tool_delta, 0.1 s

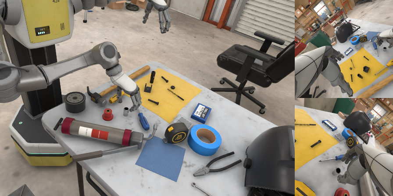R 2 592 682, 0 100 0, 90 0 -43, 48, tips 13 19 134, 25 83 135, 6 83 135, -11 84 131. L 81 355 982, 0 100 0, -77 0 64, 104, tips 9 10 133, 25 -112 135, 7 -113 135, -11 -113 131. Camera 1405, 9 63 77, 99 -15 0

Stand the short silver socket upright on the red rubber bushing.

R499499499t500500500i500500500m500501500r500500500 L500500500500500500500
